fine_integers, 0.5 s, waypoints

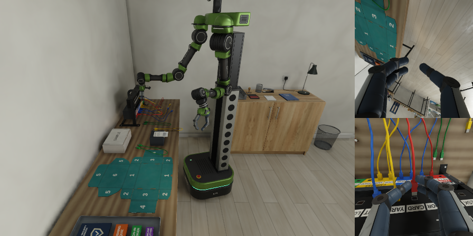R 616 -312 982, 6 8 -99, 18 98 9, 8, tips 0 -12 145, 12 11 147, -12 13 146. L 282 428 1021, 33 34 -88, -94 6 -33, 22, tips 0 20 146, 12 -19 147, -12 -19 147. Base. Camera 702 1517 1706, -21 -86 -46, -97 24 -1
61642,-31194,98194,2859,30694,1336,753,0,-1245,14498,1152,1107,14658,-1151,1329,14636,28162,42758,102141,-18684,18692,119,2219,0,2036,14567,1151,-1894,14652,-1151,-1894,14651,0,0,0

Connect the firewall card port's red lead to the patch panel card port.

62870,-31574,98114,2859,30695,1338,0,0,-421,14197,1152,437,14409,-1151,639,14396,28164,42769,102138,-18689,18694,107,2183,0,1998,14583,1152,-1871,14677,-1152,-1871,14677,-2,-15,-1
